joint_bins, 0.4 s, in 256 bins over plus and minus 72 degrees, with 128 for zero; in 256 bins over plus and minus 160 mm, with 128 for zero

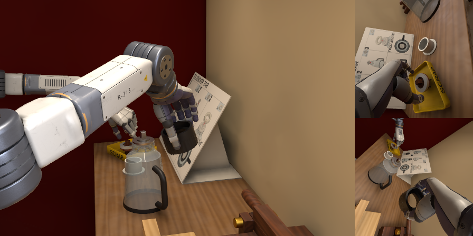R joints 112 82 -99 101 102 -55 -31, 555 -409 258, 29 -11 -95, 71 70 13, 63, tips 16 10 125, 21 87 125, 5 87 125, -12 80 122, -28 82 109. L joints 80 18 -86 44 108 -48 -73, 765 103 67, 37 6 -93, -17 98 0, 47, tips 15 -5 125, 15 -89 126, 7 -44 74, -10 -40 66, -22 -39 60. Torso joints 624. Base. Camera 12 -1028 541, 63 72 -29, 75 -66 -2

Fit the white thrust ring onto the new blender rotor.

128 128 128 128 128 128 128 127 128 128 128 128 128 128 128 128 128 128 128 128 128 128 128 125 127 129 126 127 130 126 107 128 125 128 128 132 128 128 128 128 128 128 128 128 128 128 128 128 128 128
